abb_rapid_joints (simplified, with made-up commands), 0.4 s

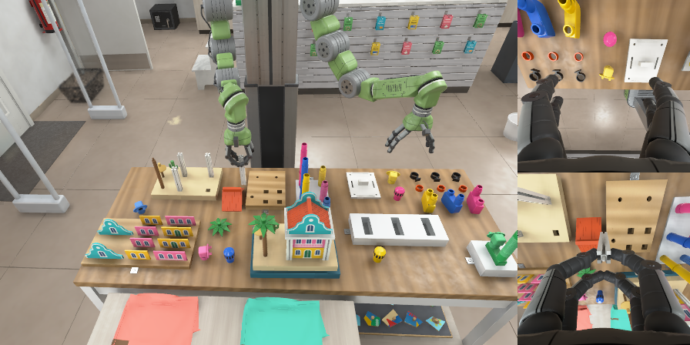R joints -13 8 48 56 123 144 45, 555 -88 203, 2 1 -100, -1 100 1, 12, tips 19 -13 146, 18 14 146, -18 5 143, -18 -6 143. L joints 42 32 7 78 111 158 159, 463 537 202, 0 0 -100, 0 -100 0, 126, tips 18 74 147, 18 -74 147, -18 -74 147, -18 74 147. Torso joints 837. Base. Camera 1461 71 986, -73 -8 -68, -6 100 -4
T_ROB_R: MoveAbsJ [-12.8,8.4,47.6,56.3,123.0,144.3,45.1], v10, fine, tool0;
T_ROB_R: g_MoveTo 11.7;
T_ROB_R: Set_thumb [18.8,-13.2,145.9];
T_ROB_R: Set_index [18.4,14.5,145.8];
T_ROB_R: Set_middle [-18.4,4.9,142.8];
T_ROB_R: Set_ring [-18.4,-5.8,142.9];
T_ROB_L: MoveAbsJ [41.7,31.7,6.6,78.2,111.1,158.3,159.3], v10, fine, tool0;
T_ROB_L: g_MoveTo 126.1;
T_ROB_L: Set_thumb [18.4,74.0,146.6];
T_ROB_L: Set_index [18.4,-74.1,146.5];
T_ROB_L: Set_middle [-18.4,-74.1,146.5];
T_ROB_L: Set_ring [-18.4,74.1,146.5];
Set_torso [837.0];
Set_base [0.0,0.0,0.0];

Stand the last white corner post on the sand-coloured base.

T_ROB_R: MoveAbsJ [-0.1,4.5,49.0,57.4,124.3,142.3,33.9], v300, fine, tool0;
T_ROB_R: g_MoveTo 0.0;
T_ROB_R: Set_thumb [18.8,2.7,138.8];
T_ROB_R: Set_index [18.4,-8.7,135.4];
T_ROB_R: Set_middle [-18.4,-9.1,135.4];
T_ROB_R: Set_ring [-18.4,9.3,135.9];
T_ROB_L: MoveAbsJ [41.6,31.8,6.5,78.2,111.2,158.1,159.5], v10, fine, tool0;
